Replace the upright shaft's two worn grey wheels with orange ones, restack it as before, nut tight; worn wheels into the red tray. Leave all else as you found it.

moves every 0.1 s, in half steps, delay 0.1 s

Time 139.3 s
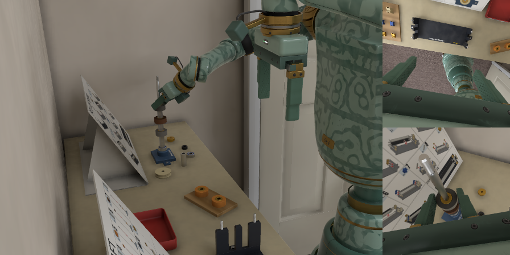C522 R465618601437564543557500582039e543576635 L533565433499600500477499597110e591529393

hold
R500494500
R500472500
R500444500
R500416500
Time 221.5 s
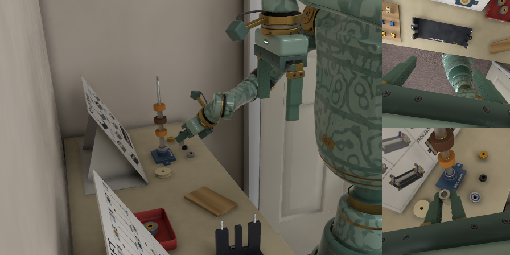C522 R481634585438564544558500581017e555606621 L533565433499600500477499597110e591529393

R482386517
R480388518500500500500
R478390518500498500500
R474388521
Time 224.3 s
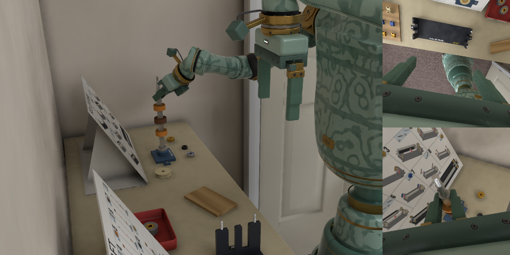C522 R465612601437564544557500582017e549596627 L533565434499600500477499597110e591529393

hold
R499498498500500500517
hold
hold
hold
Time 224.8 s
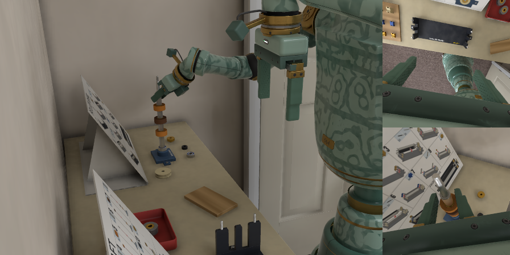C522 R465612601437564544557500582034e549596626 L533565433499600500477499597110e591529393

R511498495
R527496483
R544498472
R559506464
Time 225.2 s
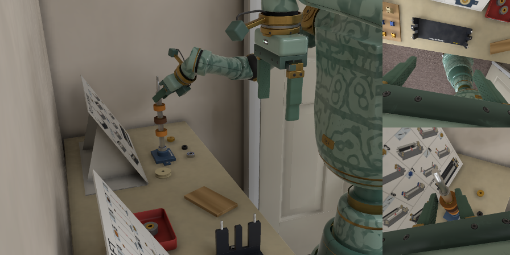C522 R468611599437564544557500582034e551598626 L533565434499600500477499597110e591529393

R567532470500498500504
R563564488498496499500
R555586504499496498503
R549596512500496500500
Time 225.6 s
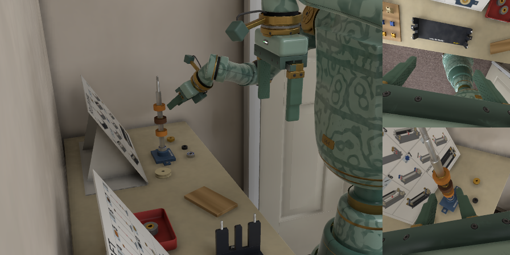C522 R481620594436564542555501583041e559602629 L533565433499600501477499597110e591529393

R547600515500494500504
R548600517499494498500
R539588515499494498500
R525572510
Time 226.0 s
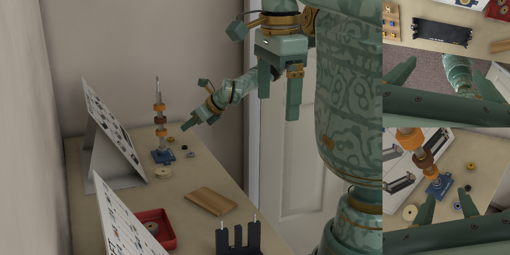C522 R490641597435564540552500585045e568600635 L533565433499600501477499597110e591529393

R514546505
R506520500
R502504499
hold
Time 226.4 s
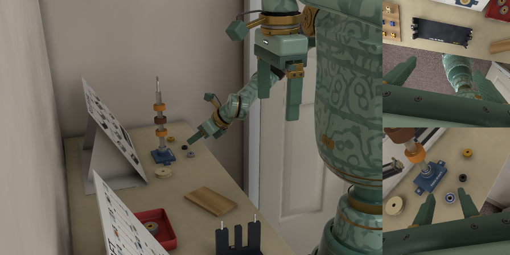C522 R493649598434564539551500586045e569601635 L533565433499600500477499597110e591529393

hold
hold
R493514504
R484528510
R481536513
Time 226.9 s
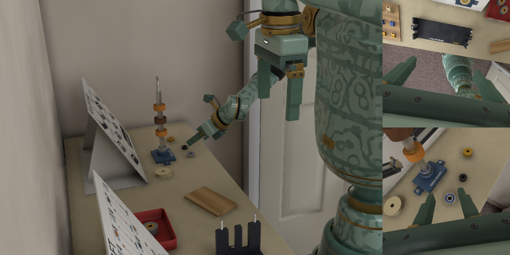C522 R491652599434564539551500586045e569601635 L533565433499600500477499597110e591529393

R480538511
R489544507
R499546502
R502530499
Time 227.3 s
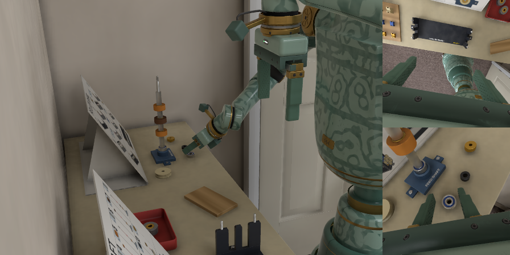C522 R488663601434564539551500586045e568603633 L533565433499600500477499597110e591529393

hold
hold
hold
R501500502500500500476
hold
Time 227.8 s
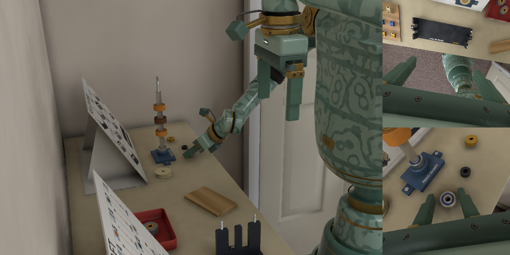C522 R488663601434564539551500586033e568603632 L533565433499600500477499597110e591529393

hold
hold
R502494499
R500472500
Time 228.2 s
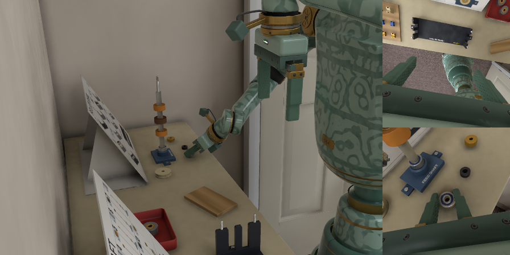C522 R488662601434564539551500586029e568603632 L533566434499600500477499597110e591529393

R500446500500500500490
R498418499
R496396499
R492388500500502500500
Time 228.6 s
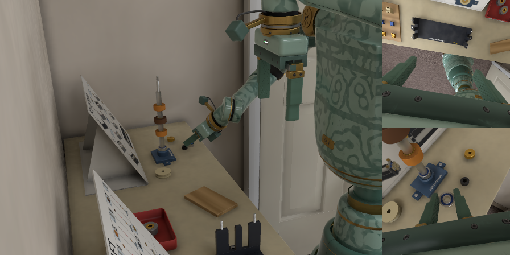C522 R488644601434565539551500586028e567599636 L533565433499600500477499597110e591529393

R489386499
R485384498501504502500
R485384498
R481386499500504500500
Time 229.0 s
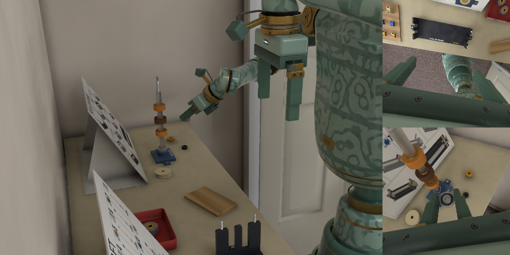C522 R485620600435564540552501585028e563595637 L533566433499600500477499597110e591529393

R477384500502504499500
R471386499502506499500
R465390501501506502500
R453396502501504502500
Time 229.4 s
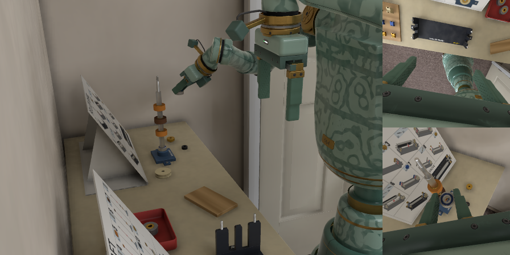C522 R479597600436565542555500583028e553595631 L533566433499600500477499597110e591529393

R443406502
R435428504501502502500
R437458504501502502500
R457496503501502502500
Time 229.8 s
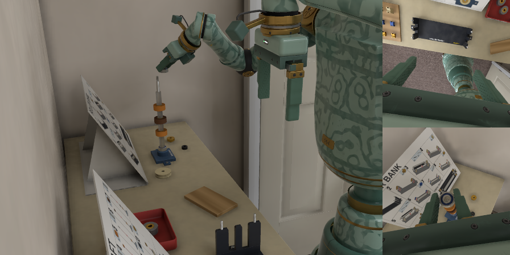C522 R467585601437565543557500582028e541590623 L533566433499600500477499597110e591529393

R482524503
R496524501
R501510502
hold
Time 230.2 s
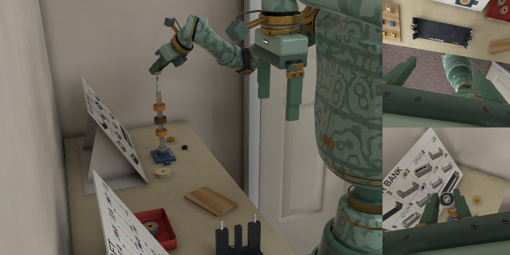C522 R465588601437564543557500582028e541590624 L533565434499600500477499597110e591529393

hold
R501508498
R501518498
R502526499
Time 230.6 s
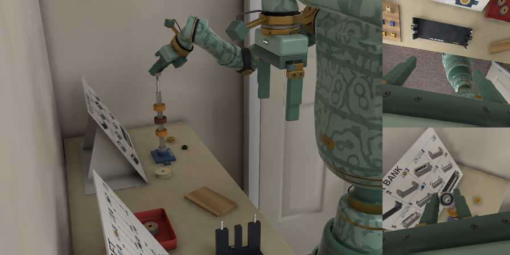C522 R465590601437564544557500582028e542590624 L533565433499600500477499597110e591529393

R502534499
R502554499
R500550500
R499546498
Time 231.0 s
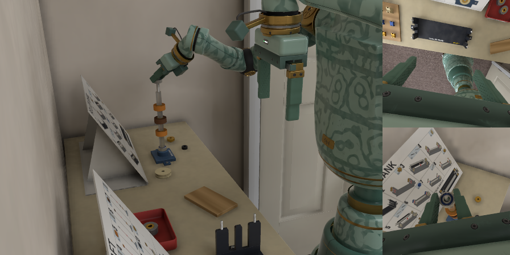C522 R465598601437564544557500582028e545592626 L533565434499600500477499597110e591529393

R501530498
R501516498
hold
hold
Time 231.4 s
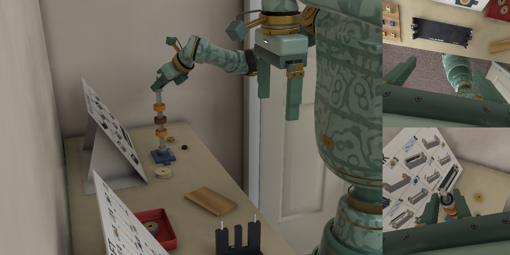C522 R465602601437564544557500582028e546593627 L533565434499600500477499597110e591529393

hold
R501500496500500500517
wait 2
R501498502
R509496496
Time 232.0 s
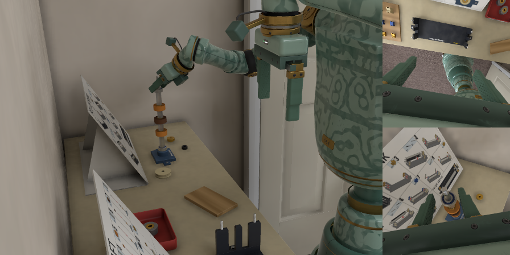C522 R465603601437564544557500582045e546593627 L533566433499600500477499597110e591529393

R525496483
R541500469
R554508453
R547530442500502500506
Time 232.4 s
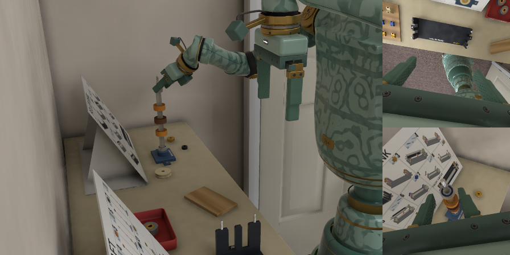C522 R473603595437564544557500582045e548597624 L533565433499600500477499597110e591529393

R523560438500506500500
R502584437500510500508
R490592438500510500500
R488594439500510500505
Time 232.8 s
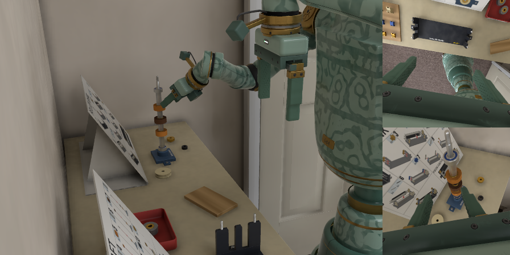C522 R475616583439564547561500579056e547605612 L533565433499600500477499597110e591529393

R487592441500510500500
R487596441498510501505
R487594441498508501500
R489584451500506500500
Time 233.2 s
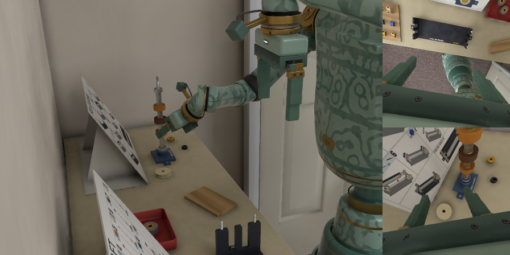C522 R471639569444564552568500574066e545609600 L533565433499600500477499597110e591529393

R493568467500504500500
R498546484
hold
R500504500
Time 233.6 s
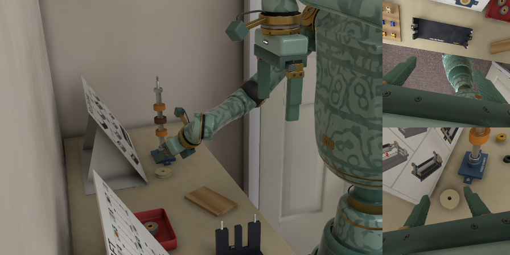C522 R470649565445564554569500572066e544610594 L533565433499600500477499597110e591529393

R500500500498500501500
hold
hold
R494514508e491490506
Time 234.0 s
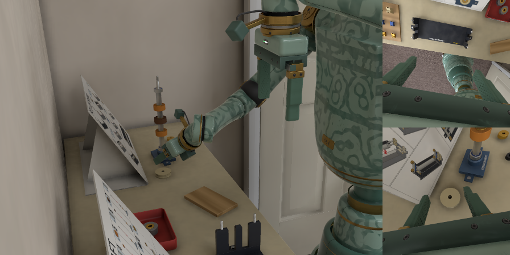C522 R470649564444564553569500572066e544610594 L533566433499600500477499597110e591529393

R488528516
R483536521
R486538516
R490542511
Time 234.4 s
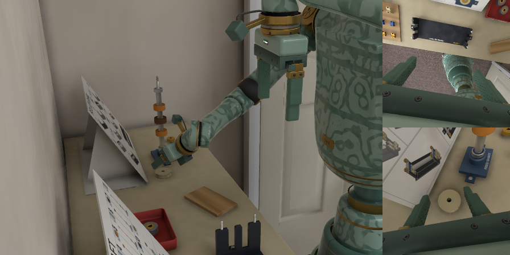C522 R467658568445564553570500572066e542608595 L533566433499600500477499597110e591529393

R497546503
R500530500
R502510499
hold
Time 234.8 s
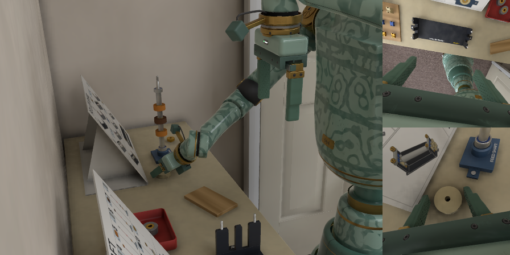C522 R467663568444564553569500572066e542609593 L533566433499600500477499597110e591529393

hold
R500498500500500500476
hold
hold
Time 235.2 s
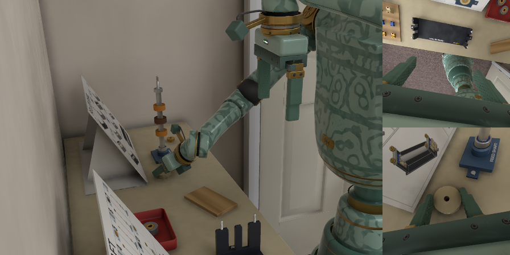C522 R467663568445564553569500572051e542609593 L533566433499600500477499597110e591529393

hold
R502496501
R502474501
R502448501
R505418505
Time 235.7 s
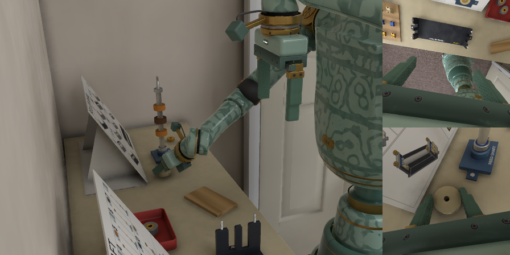C522 R467658568444564553569501572051e542608595 L533566433499600500477499597110e591529393

R509400510
R518392520500498500500
R524396529502496499500
R529398534502496499500e514498538
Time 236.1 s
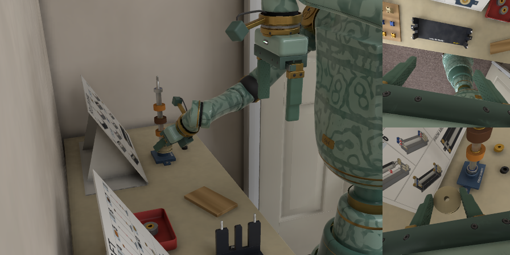C522 R470636572443565551567501574051e545608602 L533566433499600501477499597110e591529393

R532398537502496499500
R532396537502496499500
R532398537502496499500
R530396536500496500500
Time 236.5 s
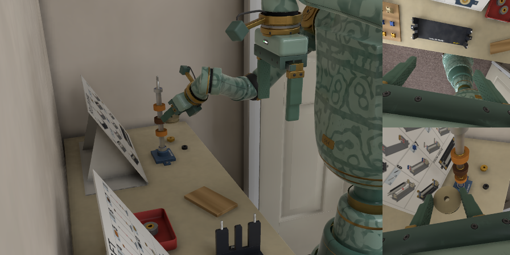C522 R477615580441565549564500577051e548609607 L533565433499600501477499597110e591529393

R527398534501496502500e521538439
R517396541502494501500e514536410
R502402549502496501500e491516409
R473416556502496501500e464486447
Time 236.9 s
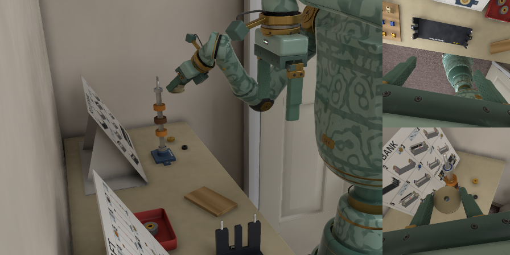C522 R481594588439565546561501580051e550615592 L533565433499600500477499597110e591529393

R447434557502494499500e451466494
R429458553502494499500e453454541
R429480545501494502500e468454568
R451508527e492474566
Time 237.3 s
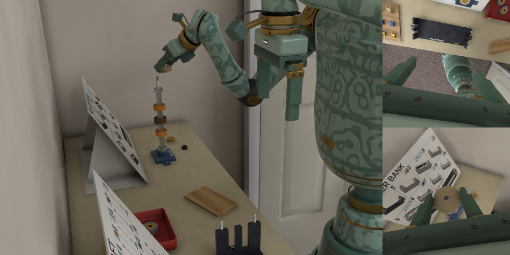C522 R468584600438565544558500582051e541607596 L533566434499600500477499597110e591529393

R478526512
R494524502
hold
R500502500
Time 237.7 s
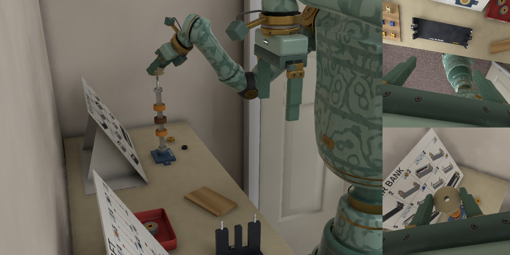C522 R465588601437564543557501582051e542606603 L533565433499600500477499597110e591529393

hold
hold
R500510500
R500522500
R502534501
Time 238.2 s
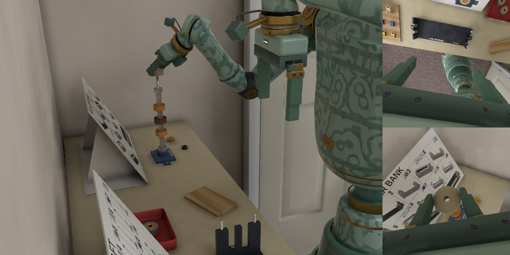C522 R465590601436564544557501582051e544606604 L533565433499600500477499597110e591529393

R502544499
R500560500
R498566501
R497556503
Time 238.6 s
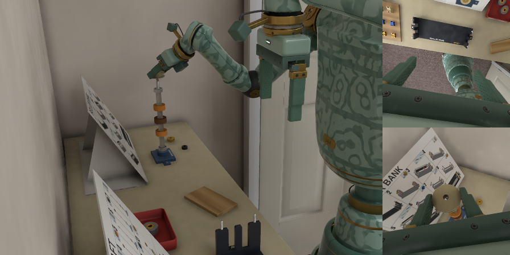C522 R466596601435562545557500582050e548607609 L534566433499600501477499597110e591529393

hold
hold
hold
R500500500500500500500
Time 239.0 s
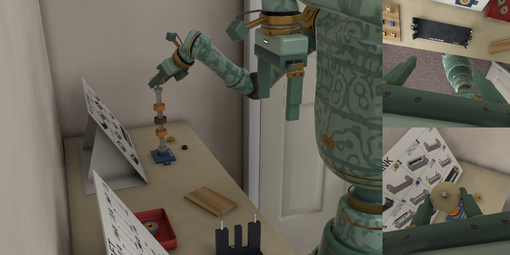C522 R465600601437564544557500582050e549608609 L533565434499600500477499597110e591529393

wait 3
R500500500
hold
hold
R500498500
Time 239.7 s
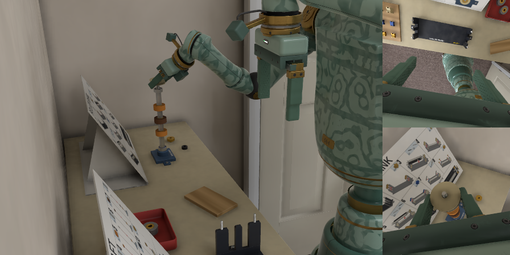C522 R465600601437564544557500582050e549608609 L533565433499600500477499597110e591529393

R500498500500500500517
hold
hold
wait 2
R511498493
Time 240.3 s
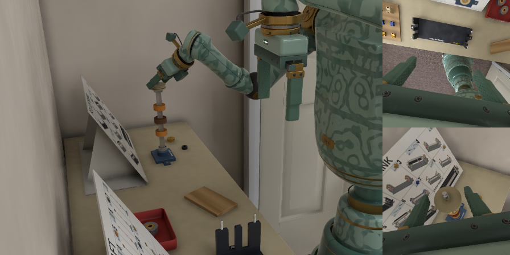C522 R465600601437564544557500582067e549608609 L533565433499600500477499597110e591529393

R524496479
R540498469
R557502465
R564520475
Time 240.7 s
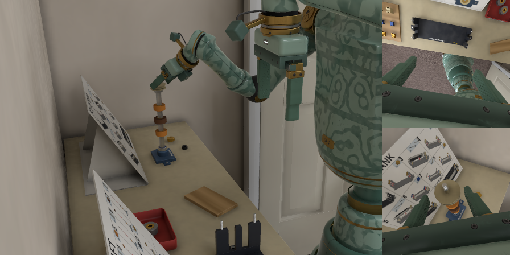C522 R471600597437564544557500582067e552613603 L533565433499600500477499597110e591529393

R561542495500502500500
R552566516
R543580532499504498497
R537588538499504498500
